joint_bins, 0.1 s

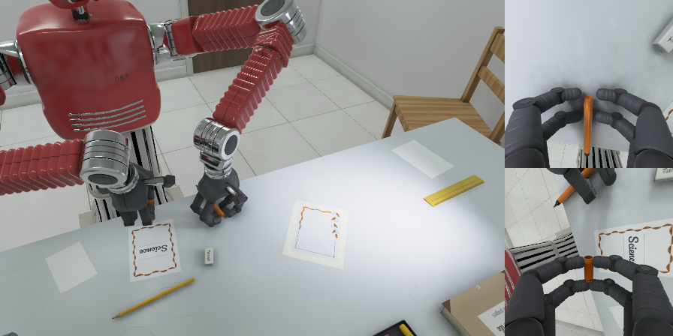R joints 97 13 -73 77 105 -103 85, 517 15 84, -37 18 -91, 88 -26 -41, 7, tips 18 -12 130, 18 12 131, -18 6 130, -18 -6 129. L joints -50 147 49 104 -72 62 -20, 541 183 -3, 0 0 -100, 20 -98 0, 18, tips 18 17 131, 18 -17 131, -18 -17 130, -18 18 131. Torso joints 240. Camera 1094 -13 675, -67 34 -66, 42 90 3

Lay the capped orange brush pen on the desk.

128 128 128 128 128 128 128 0 128 128 128 128 128 128 128 128 128 128 128 128 128 128 128 128 128 128 128 21 128 127 128 128 129 128 128 130 128 128 127 128 128
